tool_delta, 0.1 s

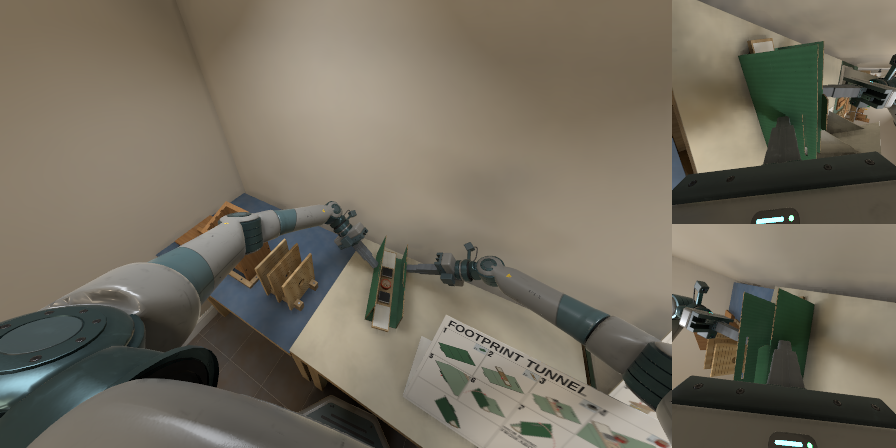R 278 719 464, -68 60 42, 59 79 -16, 0. L 145 725 490, 65 62 -45, 61 -77 -17, 0. Base. Camera 811, 0 72 70, 100 0 0

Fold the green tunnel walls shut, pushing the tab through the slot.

R494490526502500500500 L502507511495500501501 B500500500
